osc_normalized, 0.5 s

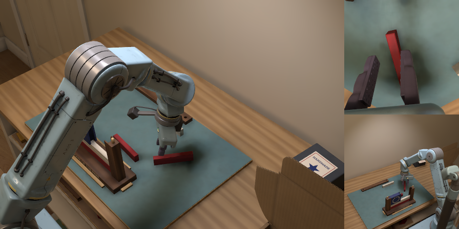R 519 35 82, -22 15 -96, 56 83 0, 30. Camera -36 -721 1026, 46 58 -67, 75 -66 -6

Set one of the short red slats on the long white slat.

[0.015, -0.042, -0.261, 0.000, 0.000, 0.000, 0.17]
